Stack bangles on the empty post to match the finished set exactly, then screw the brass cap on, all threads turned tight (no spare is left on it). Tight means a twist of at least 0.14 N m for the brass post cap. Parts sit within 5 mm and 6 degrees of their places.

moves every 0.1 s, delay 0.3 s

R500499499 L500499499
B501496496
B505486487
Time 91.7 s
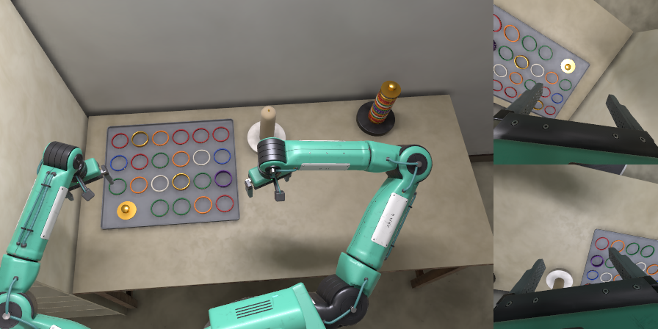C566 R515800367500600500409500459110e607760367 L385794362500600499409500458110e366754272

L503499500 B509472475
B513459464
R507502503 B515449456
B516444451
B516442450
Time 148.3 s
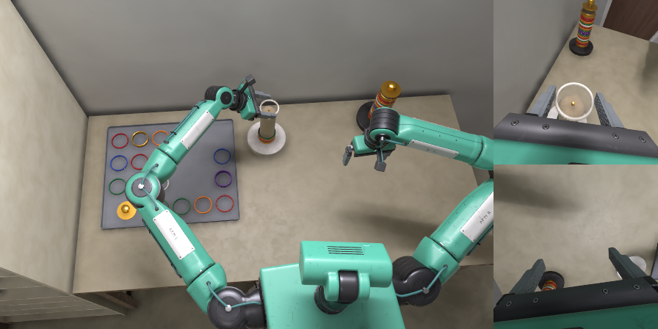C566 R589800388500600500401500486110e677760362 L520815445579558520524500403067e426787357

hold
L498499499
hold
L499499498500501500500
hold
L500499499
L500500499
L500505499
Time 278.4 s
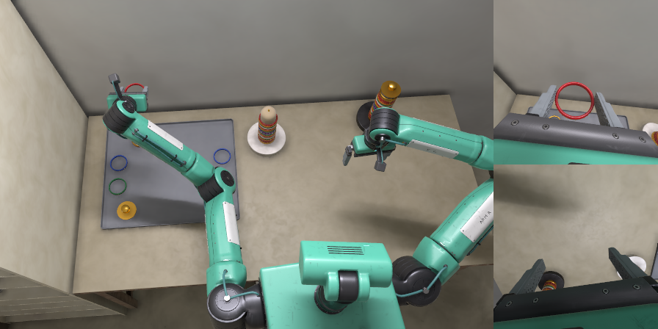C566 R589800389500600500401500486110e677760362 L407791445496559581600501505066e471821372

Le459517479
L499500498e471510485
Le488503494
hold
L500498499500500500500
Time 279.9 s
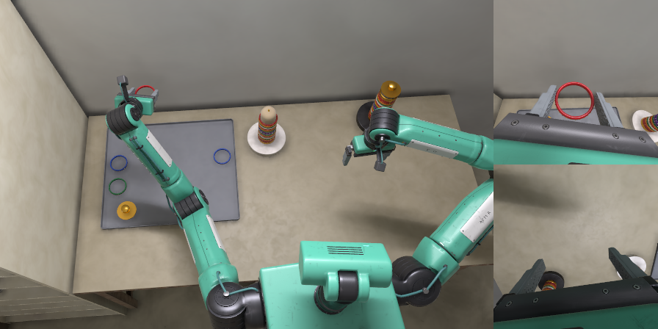C566 R589800388500600500401500486110e677760362 L419791444512558580599500485066e454833364

L540504495500519499500
L540504495500519499500
L540505495500518500500
L540506495500518500500e509504501
L539507495500518500500e501507497
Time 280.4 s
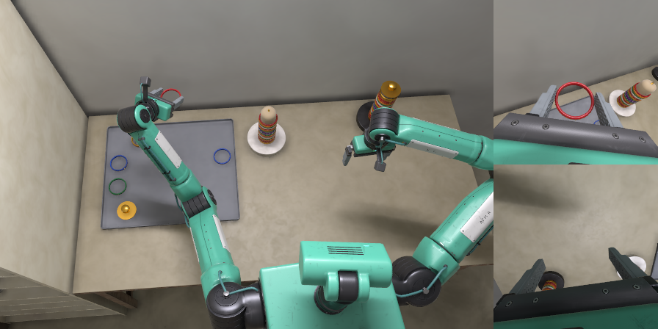C566 R589800389500600500401500486110e677760362 L443794442541558571587500450066e461835365

L538509495500518499500e496507495
L538510496500518499500e496507495
L539510496500519499500e498505497
L538510496500518500500e500504498
L538511497500518500500e500503498
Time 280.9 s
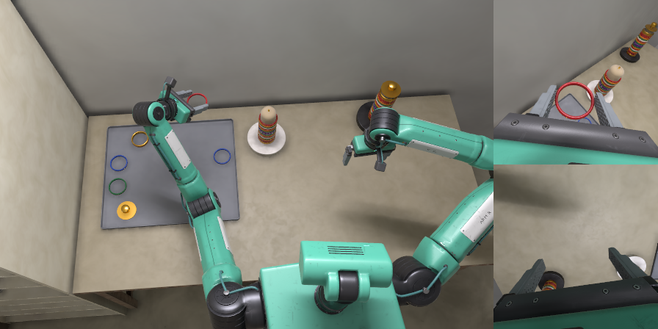C566 R589800388500600500401500486110e677760362 L462798440560558555568500427066e463839363

L538512497500518500500e497503498
L536512497500518499500e492502497
L533512497500516499500e488500496
L528511497500514499500e488498497
L520508497500510500500e492498498
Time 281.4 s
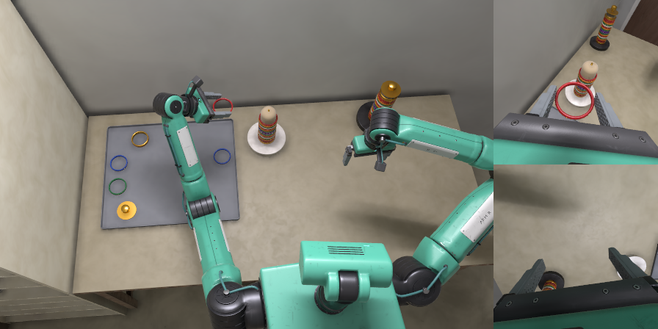C566 R589800389500600500401500486110e677760362 L483805439575559532539500408066e461841362

L513505498500506500500e495497500
L505501499500503500500
hold
hold
hold
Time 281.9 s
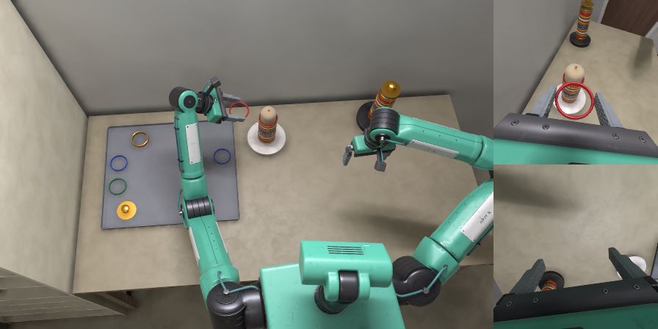C566 R589800389500600500401500486110e677760362 L493809439579558519523500403066e457840361

Le496499499
Le482496495
Le467491491
Le461487488
Le463484488
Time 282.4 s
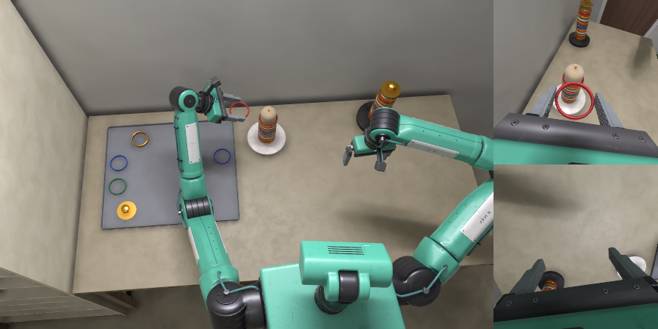C566 R589800389500600500401500486110e677760362 L493809439579559519523500403066e454839361

L498499499e463479488
L499499499500499499500e465478488
L498499499e468476489
Le471473490
Le474470491
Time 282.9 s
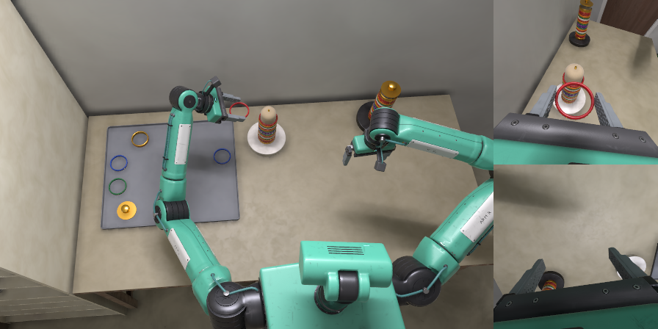C566 R589800388500600500401500486110e677760362 L493809439579558519523500403066e434830354

L499499499e478470492
Le480468492
L499499499e482468491
L498498499e486469493
Le489470494
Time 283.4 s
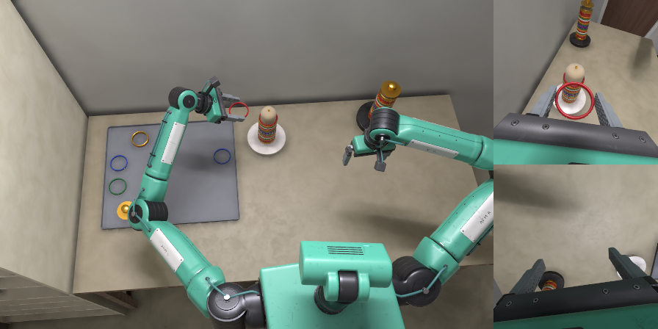C566 R589800388500600500401500486110e677760362 L493809439579558519523500403066e420814349

L499499499501499501500e490468494
Le493468496
Re500500501 L499498499e496467496
Le498468497
Le500469498
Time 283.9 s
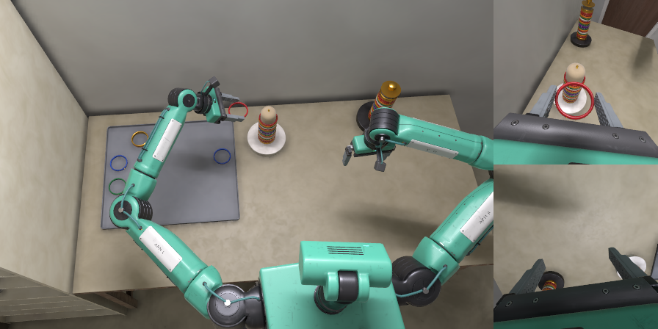C566 R589800388500600500401500486110e677760362 L493809439579558519524500403066e413797345

L499499499e502471499
Le502480499
hold
L500499499
hold
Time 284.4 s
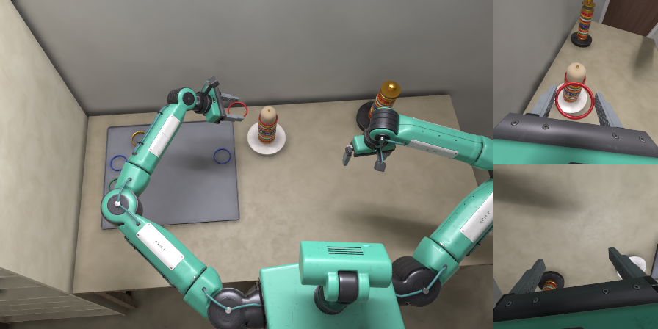C566 R589800388500600500401500486110e677760362 L493809439579558519523500403066e412781343

hold
L506499500
L512500501
L521500504
L528501506
